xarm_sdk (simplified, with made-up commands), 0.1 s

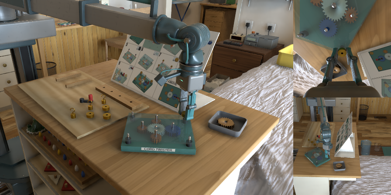R 986 173 57, 0 0 -100, -92 39 0, 24. Base. Camera 1342 -390 430, -61 66 -44, 73 69 2
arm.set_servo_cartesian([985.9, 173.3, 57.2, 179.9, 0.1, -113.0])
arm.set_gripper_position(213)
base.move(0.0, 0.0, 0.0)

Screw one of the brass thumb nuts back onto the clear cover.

arm.set_servo_cartesian([985.8, 173.3, 57.4, 179.9, 0.1, -149.5])
arm.set_gripper_position(160)
base.move(0.0, -0.2, 0.0)
